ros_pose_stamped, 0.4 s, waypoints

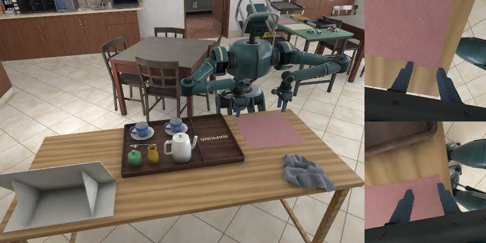R 260 -142 48, 1 1 -100, -100 -1 -1, 45. L 256 151 49, 0 0 -100, -100 -1 0, 44. Base. Camera 1500 -610 863, -83 9 -56, 13 99 -4
right_pose: {position: {x: 0.2598, y: -0.1417, z: 0.0478}, orientation: {x: -0.710, y: 0.704, z: 0.002, w: 0.007}}
right_gripper: {position: 0.0448}
left_pose: {position: {x: 0.2561, y: 0.1505, z: 0.0485}, orientation: {x: 0.711, y: -0.704, z: -0.002, w: 0.001}}
left_gripper: {position: 0.0444}
base: {forward: 0.0000, left: 0.0000, turn_left: 0.000}

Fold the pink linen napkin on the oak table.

right_pose: {position: {x: 0.2616, y: -0.1410, z: 0.0130}, orientation: {x: -0.710, y: 0.704, z: -0.003, w: 0.004}}
left_pose: {position: {x: 0.2564, y: 0.1501, z: 0.0143}, orientation: {x: 0.711, y: -0.703, z: 0.000, w: 0.005}}
base: {forward: 0.0001, left: -0.0002, turn_left: 0.000}
